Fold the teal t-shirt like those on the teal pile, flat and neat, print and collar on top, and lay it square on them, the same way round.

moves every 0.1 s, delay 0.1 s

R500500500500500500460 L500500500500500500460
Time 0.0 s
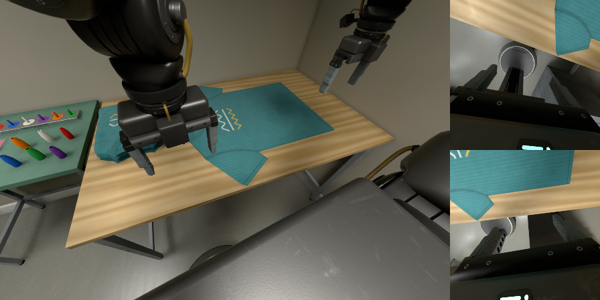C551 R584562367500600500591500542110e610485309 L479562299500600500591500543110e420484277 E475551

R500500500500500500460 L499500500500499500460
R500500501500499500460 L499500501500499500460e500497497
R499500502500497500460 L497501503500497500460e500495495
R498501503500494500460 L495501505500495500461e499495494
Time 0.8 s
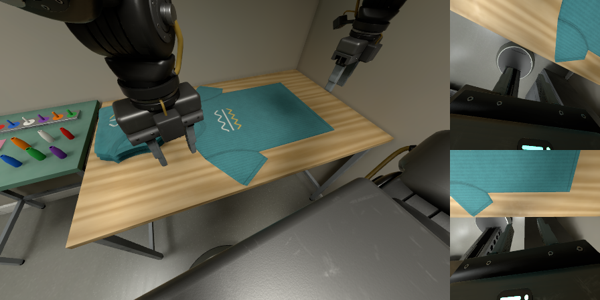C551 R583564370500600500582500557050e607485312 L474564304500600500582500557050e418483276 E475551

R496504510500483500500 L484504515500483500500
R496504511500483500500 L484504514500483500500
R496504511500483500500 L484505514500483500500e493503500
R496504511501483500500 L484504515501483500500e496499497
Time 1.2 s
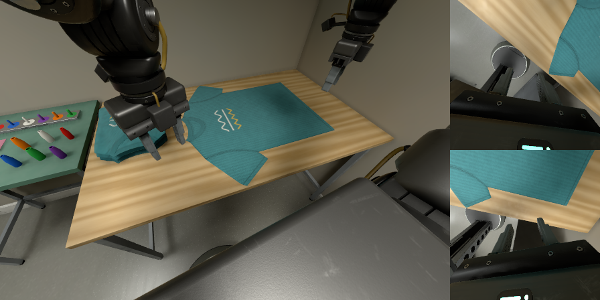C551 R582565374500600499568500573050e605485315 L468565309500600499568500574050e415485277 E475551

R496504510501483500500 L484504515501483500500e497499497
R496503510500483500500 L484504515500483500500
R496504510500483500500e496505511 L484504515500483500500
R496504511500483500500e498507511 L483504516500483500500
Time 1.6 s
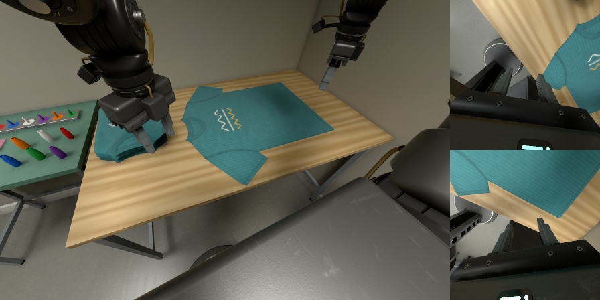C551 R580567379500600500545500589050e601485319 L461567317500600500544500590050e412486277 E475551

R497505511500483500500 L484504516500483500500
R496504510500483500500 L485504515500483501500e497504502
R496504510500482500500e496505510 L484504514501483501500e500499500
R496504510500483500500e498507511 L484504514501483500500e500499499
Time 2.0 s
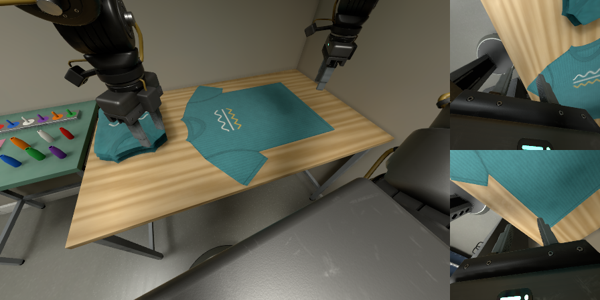C551 R578569383500600500525500597050e598486322 L455569322500600499524501597050e411488278 E475551

R497504511500483500500 L484504515500482500500
R496504511500483500500 L484504516500483500500
R495504511501483500500e495506509 L483504515500483500500
R495504510501483500500e497507509 L483504515500483500500
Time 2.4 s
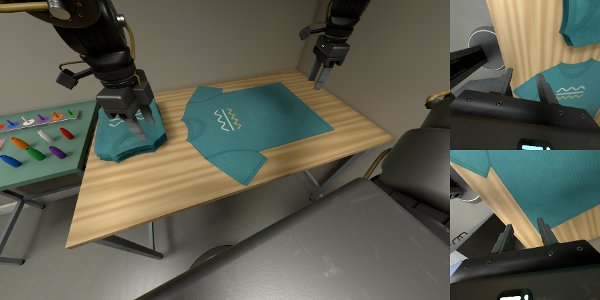C551 R576571388500600500496500600050e595489327 L447570329500600500496500600050e410490279 E475551

R497504510500483500500e494505509 L485504514500483500500
R497504510500483500500e492503509 L485504515500483501500
R496504509500485500500e495506509 L486504514501485501500e502501502
R496503509500486500500e496506508 L486504513501486500500e503499501
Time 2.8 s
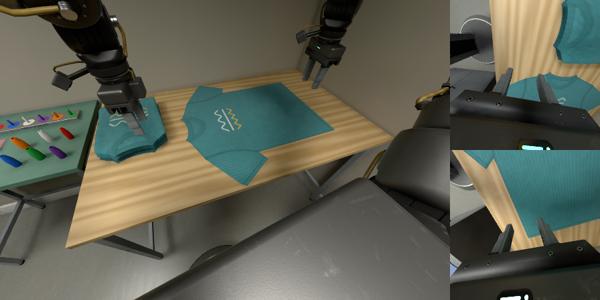C551 R575572392500600500475500597050e593491330 L442572335500600499475501597050e409492281 E475551

R498502507500488500500 L489502509500488500500
R498501506500490500500 L492502507500490500500
R498502504500494500500 L495502505500494500500
R499501502501497500500 L496501504500497500500
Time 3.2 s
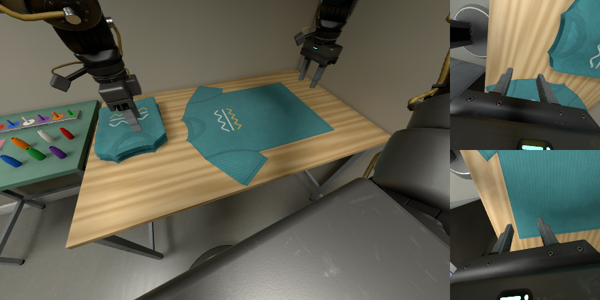C551 R574573395500600499460501592050e591492333 L438573339500600500459500591050e410493282 E475551

R500500500501498500500 L498500502500498500500
hold
hold
hold
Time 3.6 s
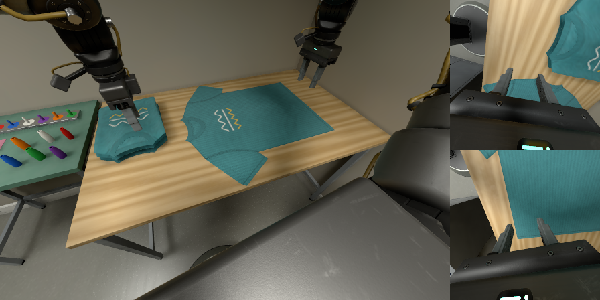C551 R574574395500600500457500591050e591492333 L437573339500600499457501590050e410494283 E475551

hold
B500500502
B501500507
B501500515
B502500523
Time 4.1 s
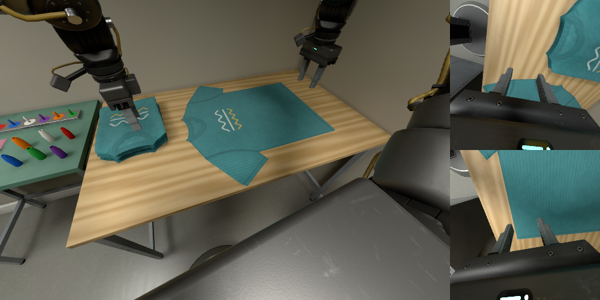C551 R574574395500600500458500591050e591492333 L437573339500600500457500590050e410494283 E475551

R498500501 B503500530
L498500499 B504500537
R498500501 B504500543
B505500550
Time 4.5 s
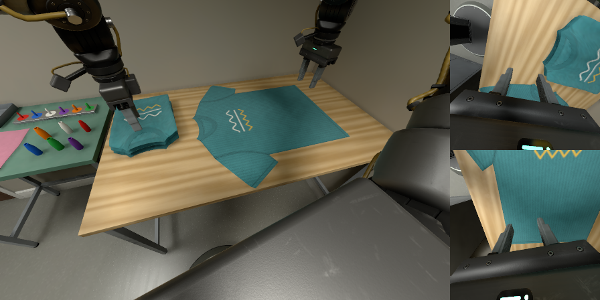C551 R574574395500600500458500591050e591492334 L437573339500600499457501590050e410494283 E475551

B505500556
B506500562
R498499500 B506500567
L498500499 B507500571
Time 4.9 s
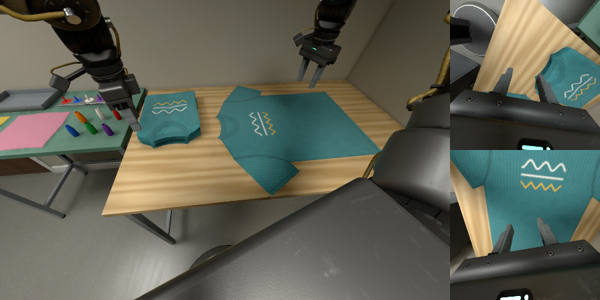C551 R573574395500600500458500591050e590492334 L437573339500600499457501590050e410494282 E475551

B507501576
L499500499 B508501580
B508501581
B508501582
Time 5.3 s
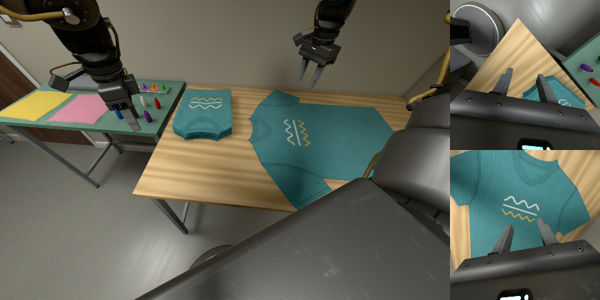C551 R573574395500600500458500591050e590492334 L436573339500600499457501590050e409493282 E475551

B508501584
B508501586
B508501587
B508501587
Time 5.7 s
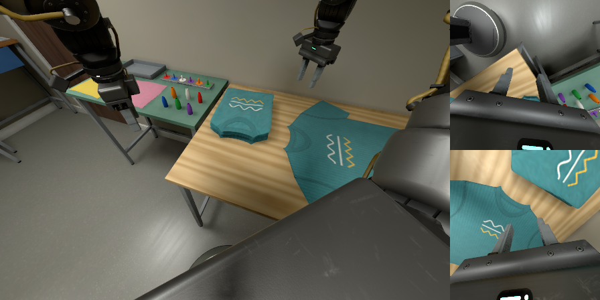C551 R573574395500600500458500591050e586492337 L436574339500600499457501590050e407494279 E475551

B508501584
B508501583
B508501580
B508501579
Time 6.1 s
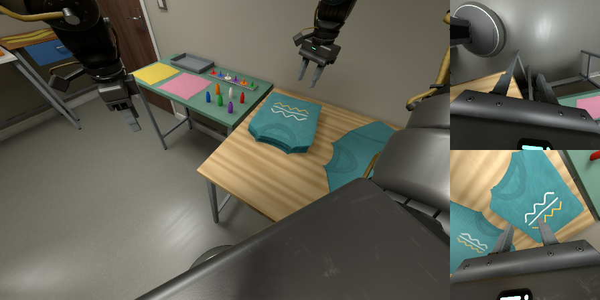C551 R573574395500600500458500591050e590492334 L436574339500600499457501590050e410494282 E475551

B507501573
B506501569
B506501567
B506501561
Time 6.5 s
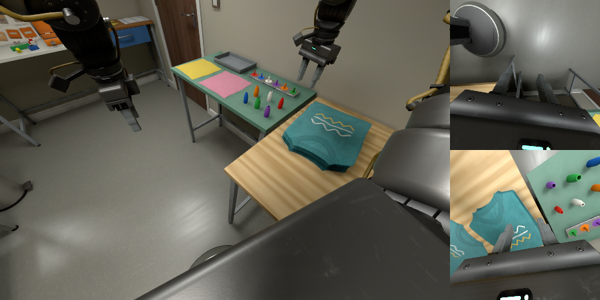C551 R573574395500600500458500591050e590492333 L436574339500600499457501590050e410494282 E475551

B505500554
L501500500 B504500548
R502500499 B504500542
B504500536
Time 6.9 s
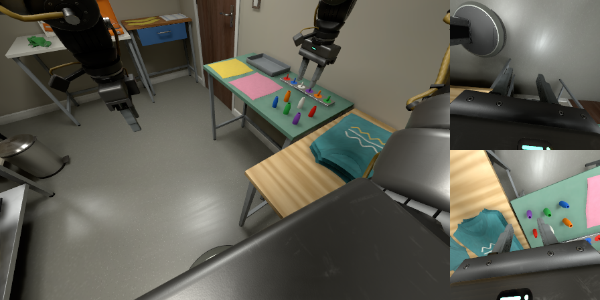C551 R573574395500600500458500591050e590492333 L437574339500600499457501590050e410494282 E475551

B503500529
L500500501 B502500521
R501500499 B501500513
R503500499 L502499500
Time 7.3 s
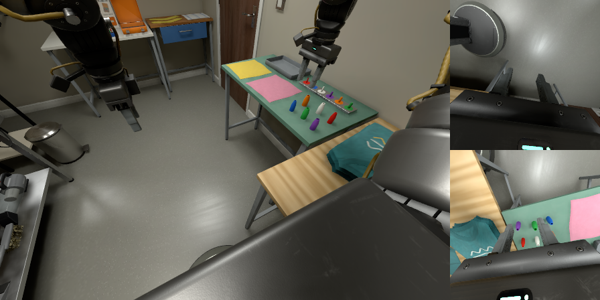C551 R574574395500600500458500591050e591492334 L437574339500600500457501590050e410494282 E475551

B492500501
B479500500
B463500501
R501496494 B452500502
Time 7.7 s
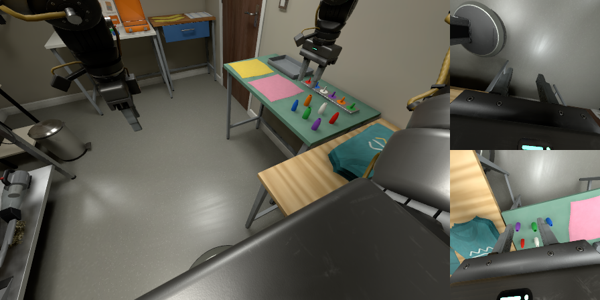C551 R574575395500600500458501591050e592492330 L437574339500600499457501590050e412493279 E475551

B444500502
B441500502
B444500501
B453500501
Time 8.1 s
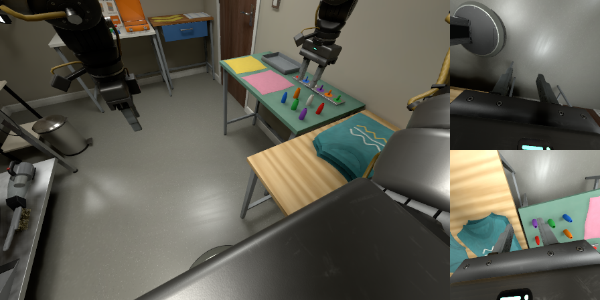C551 R574573395500600500458500591050e592492332 L437573340500600500457500590050e411494281 E475551

B465500501
L499502502500500500500 B480500501
B494500498
R498502504499500500500 B500500493
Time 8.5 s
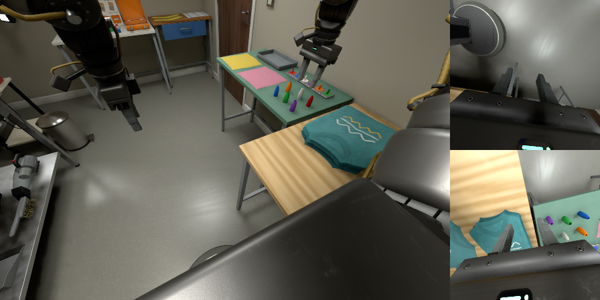C551 R574573395500600501458499591050e590492335 L437573340500600500457500590050e409494284 E475551

R499502503 L498502504 B501500485
B500500477
R503498497 L503498498 B500500471
B500500465
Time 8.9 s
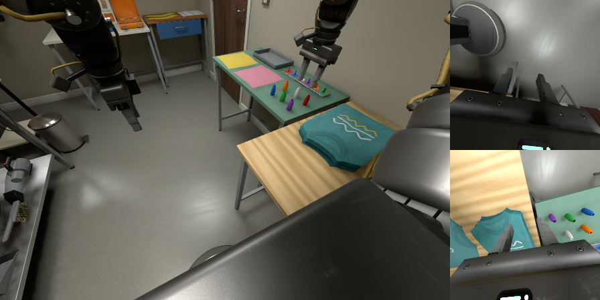C551 R574574395500600500458500591050e591492333 L437574339500600500457500590050e410494282 E475551

R501500500 B500500459
B500500453
L501500500 B500500447
B500500442
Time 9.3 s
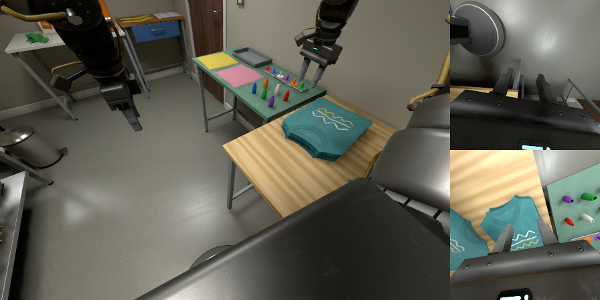C551 R574574395500600500458500591050e591492333 L437574339500600500457500590050e410494282 E475551

R502499498 B500500437
L500499500500501500500 B500500433
B500500427
L500500500 B500500425
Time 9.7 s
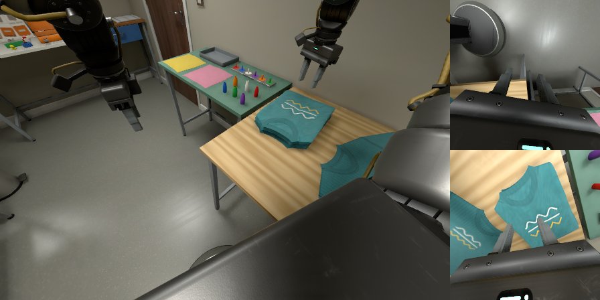C551 R575574395500600500458500591050e591492333 L437574340500600500458500591050e410494283 E475551

B500500420
R501500499 L501500499 B500500417
B500500416
B501500415
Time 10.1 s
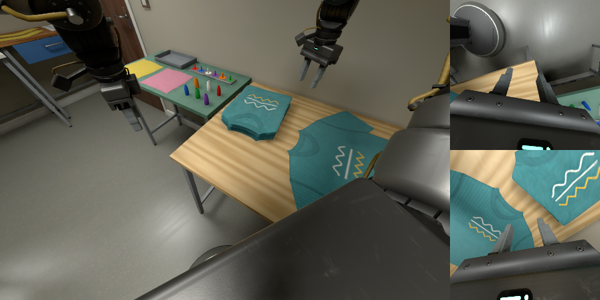C551 R575574395500600500458500591050e591492333 L437574340500600500458500591050e410494283 E475551

B501500413
B500500412
B500500413
R501499499 L501499499 B500500414
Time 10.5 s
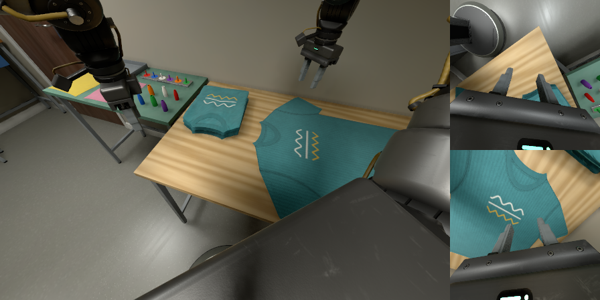C551 R575574395500600500458500591050e592492333 L437574339500600500458500591050e411494282 E475551

B500500415
B500500416
B500500419
B500500421
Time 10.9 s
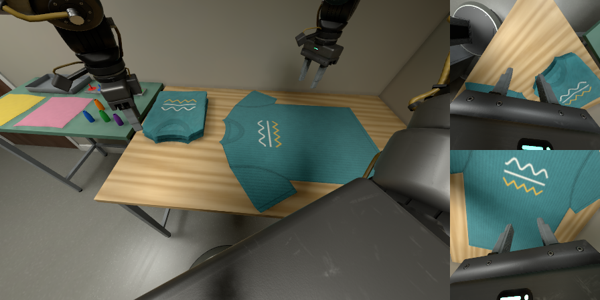C551 R575574395500600500458500591050e591492333 L437574340500600500458500591050e410494283 E475551

B500500426
B500500429
B500500433
R499500500 B500500438
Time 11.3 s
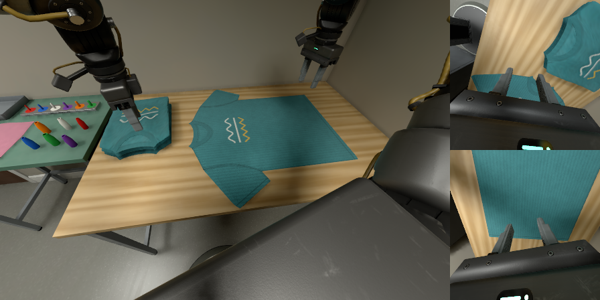C551 R575574395500600500458500591050e591492333 L437574340500600500458500591050e410494283 E475551

R499500500 B500500445
B500500450
L498500499 B500500455
R499499500 B500500461
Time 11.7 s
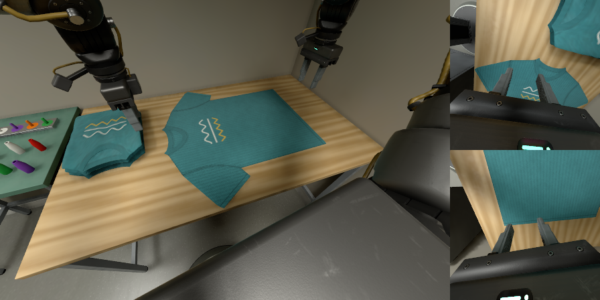C551 R574574395500600500458500591050e593492332 L437574340500600500458500591050e411494284 E475551

R499499500 B500500468
L499500500 B500500475
R498500500 B500500482
L498500499500499500500 B500500490
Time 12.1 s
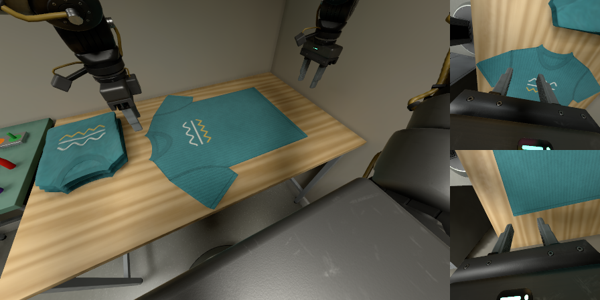C551 R574574395500600500458500591050e591492333 L437574339500600500458500591050e410494283 E475551

hold
R499499500
hold
hold
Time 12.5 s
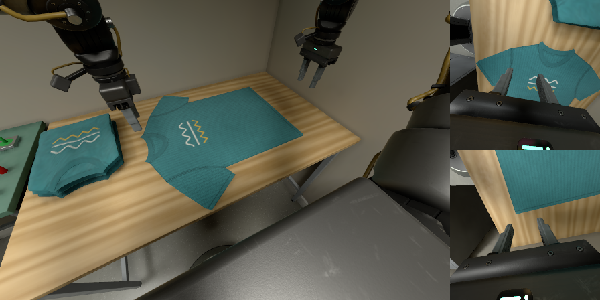C551 R574574395500600500458500591050e591492333 L437574339500600500457500590050e410494283 E475551

hold
R500502500 L500502500
R500504501 L500504500
R500509502 L499510500
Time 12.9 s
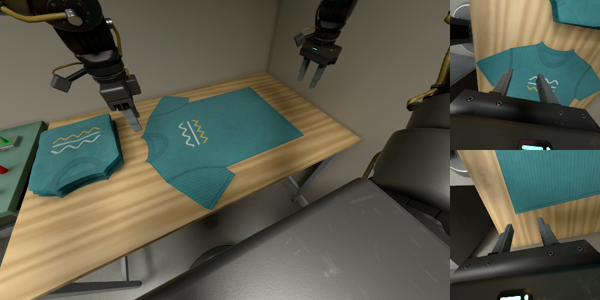C551 R574574395500600500458500591050e591493334 L437574339500600500457500590050e410494283 E475551

R501514504 L499515500
R501521505 L499520500
R501525507 L500523500
R501527507 L499527500
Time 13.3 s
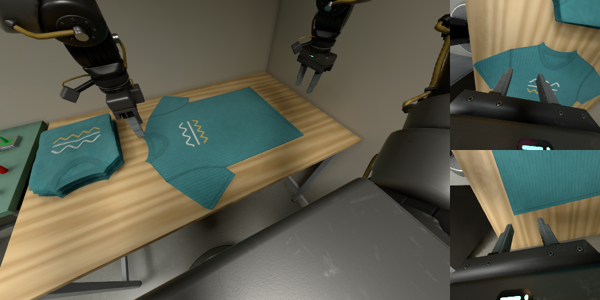C551 R574581397500600500458500591050e591496336 L437581339500600500457500590050e408497284 E475551

R501527507500499500500 L499528500500499500500
R501527507 L499528500
R501528507 L499527500
R501528507 L499527500
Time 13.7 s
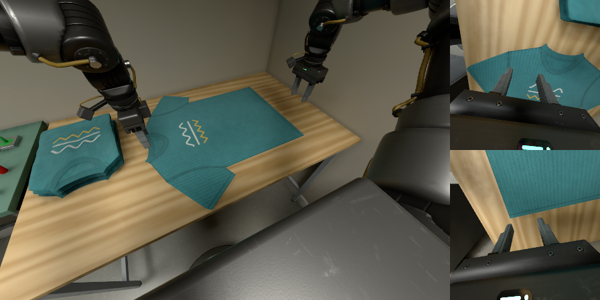C551 R575592400500600500457500590050e592502341 L436593339500600499457500590050e405504288 E475551

R501528507 L499528500
R502528508 L499529500
R501528508 L499528500
R501527507 L499527500
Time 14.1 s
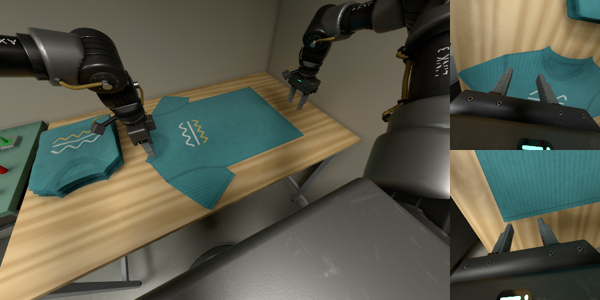C551 R575605403500600499457500590050e591509345 L436604340500600499457500590050e403511291 E475551

R501527507 L499528500500499500500
R501527507501499500500 L499528499
R501528507 L499527500
R501527507 L499527500
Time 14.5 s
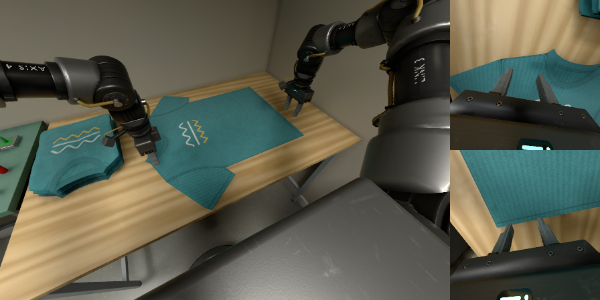C551 R576616406500600500456500590050e589516349 L436616339500600499456501590050e402519295 E475551

R502526507 L500526500
R501521506 L499522500
R501517505 L499517500
R500511503 L500512500
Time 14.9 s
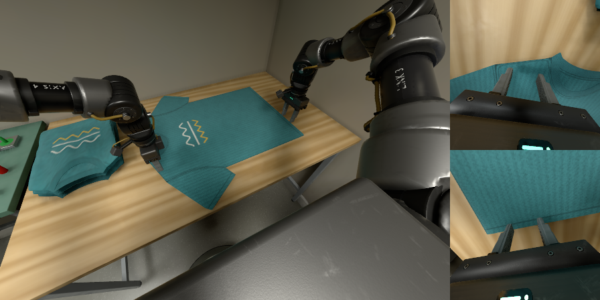C551 R576626409500600500456500590050e587524353 L435626340500600499456501590050e402526297 E475551

R500506501 L500506500
R500502500
L500500499
L500500499
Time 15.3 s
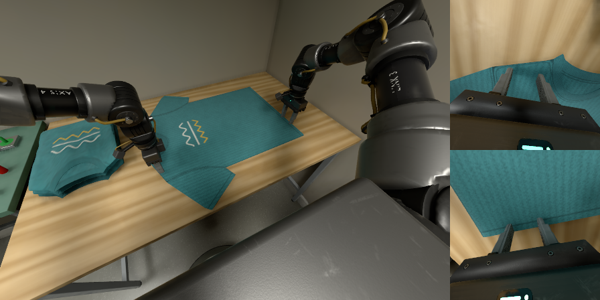C551 R576629410500600500456500590050e587526354 L435629340500600499456501590050e402529298 E475551

hold
hold
R499502500 L500502500
R499504500 L501504501
R499506499 L502506501
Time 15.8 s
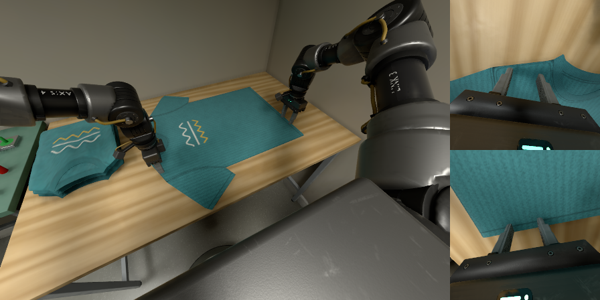C551 R576630410500600500456500590050e587527354 L435629340500600499456501590050e402529298 E475551

R499506499 L502506501
R499506499 L501506500
R499504500 L501505500
R500502500
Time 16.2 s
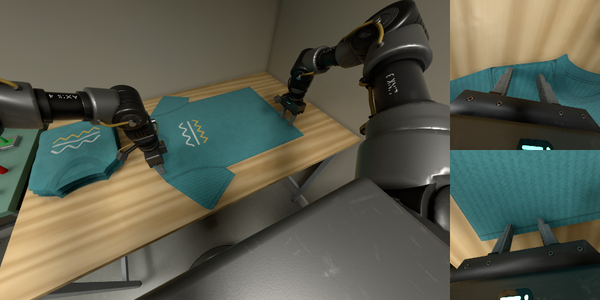C551 R576632409500600500456500590050e586528355 L436632340500600499456501590050e403531299 E475551

hold
hold
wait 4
R500501499 L500502500
R500503499 L500503500
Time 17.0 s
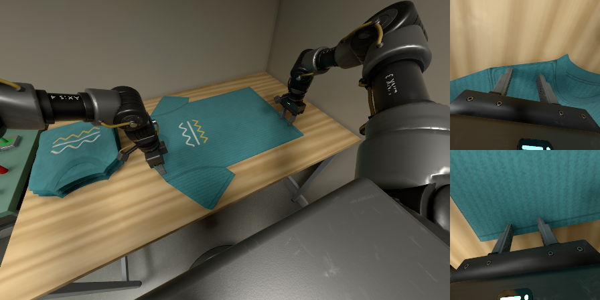C551 R576632409500600500456500590050e586529355 L436632340500600499456501590050e403531299 E475551

hold
hold
R500503500 L500503500
R500504500 L500504500
L500505500
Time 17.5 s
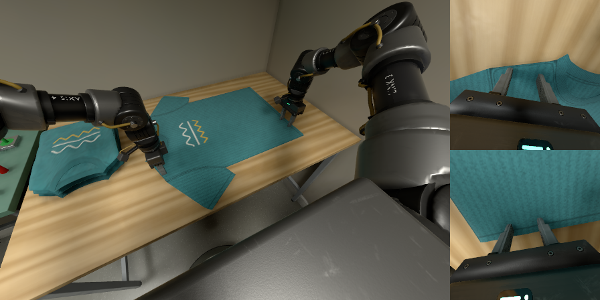C551 R576633410500600500456500590050e586529355 L436633340500600500456500590050e403532299 E475551

hold
hold
R500504500499500500490 L500504500500500500490
hold
hold
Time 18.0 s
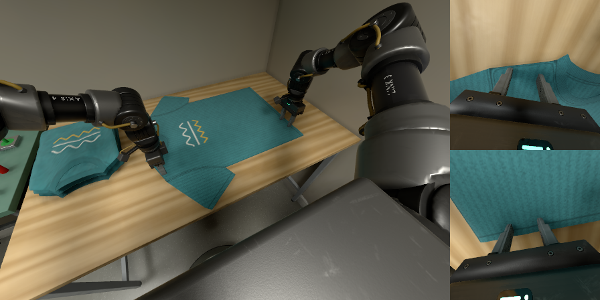C551 R576633410500600500456500590045e586529356 L436633341500600500456500590050e403532299 E475551

hold
hold
hold
R501504500500500500490 L500505500499500500490
hold
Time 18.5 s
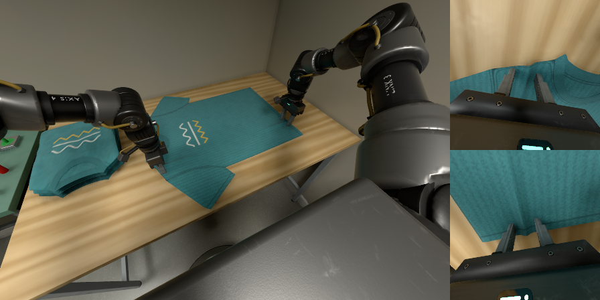C551 R576633410500600500456500590040e586529356 L436633341500600500456500590033e403532299 E475551

hold
hold
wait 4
R500504501500500500490 L499504500500500500490
hold
